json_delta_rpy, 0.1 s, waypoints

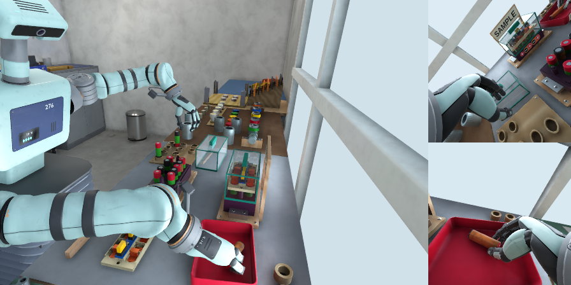R 759 -242 22, 17 47 -87, 94 -35 0, 15, tips 14 25 105, 20 52 105, 5 52 106. L 541 194 134, 0 0 -100, -100 0 0, 26, tips 12 -20 105, 20 -58 106, 5 -59 105. Base. Camera 784 -607 426, -16 91 -38, 98 19 5

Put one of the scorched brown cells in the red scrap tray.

{"right": {"rotation": {"roll": -0.1, "pitch": 0.4, "yaw": 0.0}, "grip": 0.02, "thumb": {"thumb_x": 1.0, "thumb_y": 0.0, "thumb_z": 0.0}, "index": {"index_x": 0.0, "index_y": -1.0, "index_z": 0.0}, "middle": {"middle_x": 0.0, "middle_y": -1.0, "middle_z": 0.0}}, "left": {"position": {"x": 0.1, "y": 0.6, "z": -0.2}, "rotation": {"roll": 0.1, "pitch": 0.1, "yaw": 0.1}, "thumb": {"thumb_x": -0.3, "thumb_y": 0.8, "thumb_z": 0.0}, "index": {"index_x": 0.6, "index_y": -0.8, "index_z": -0.1}, "middle": {"middle_x": -0.7, "middle_y": -0.6, "middle_z": 0.0}}, "base": {"forward": 0.5, "left": -0.1, "turn_left": 0.0}}
